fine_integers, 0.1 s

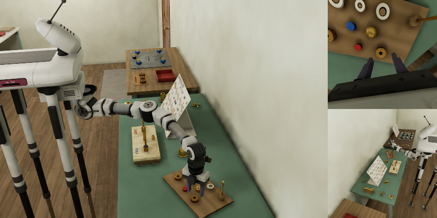R 729 -477 70, 1 0 -100, 76 -65 1, 52. Base. Camera 474 -1448 1027, 11 88 -47, 99 -14 -3
72873,-47731,7019,28474,13217,110,5197,0,0,0

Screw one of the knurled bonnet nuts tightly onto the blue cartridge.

72793,-47523,6019,28473,13212,108,5197,-7,-24,-1
